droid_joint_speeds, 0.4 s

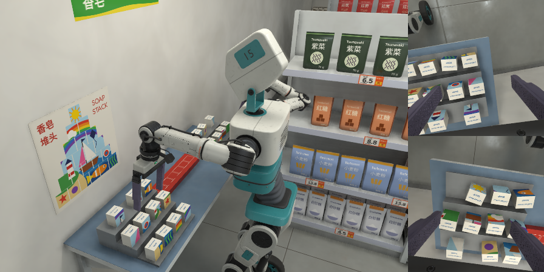R joints 118 116 -81 135 -81 105 -159, 264 -449 255, 32 0 -95, 2 100 0, 128. L joints 30 125 -20 108 118 -88 2, 306 514 320, 10 7 -99, 3 100 8, 128. Torso joints 364. Base. Camera -263 1269 1059, 37 -80 -48, -91 -41 -2

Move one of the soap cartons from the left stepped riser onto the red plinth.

[0.00, 0.01, -0.01, 0.01, -0.01, -0.01, 0.00, 0.00, 0.77, 0.16, -0.77, 0.44, -0.15, 0.34, -0.14, 0.00, 0.004, 0.000, 0.000, 0.000]
